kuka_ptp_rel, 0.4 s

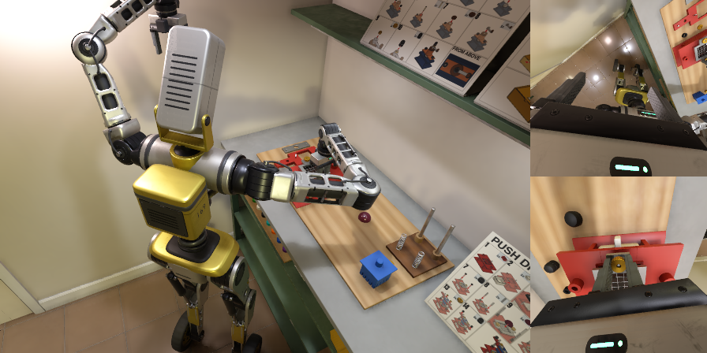R joints 60 68 -60 108 80 -95 163, 409 -336 128, 0 0 -100, -80 59 0, 23. L joints 168 25 -135 71 151 -115 31, 343 212 567, 0 0 -100, 0 -100 0, 110. Torso joints 476. Base. Camera -580 -469 987, 70 27 -66, 36 -93 0

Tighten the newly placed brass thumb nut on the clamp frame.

R: PTP_REL {A1 0.02, A2 -0.03, A3 -0.28, A4 0.35, A5 -0.08, A6 0.34, A7 -28.63}
R: GRIP(38.7)
L: PTP_REL {A1 -0.03, A2 -0.07, A3 0.02, A4 -0.04, A5 0.02, A6 0.00, A7 0.02}
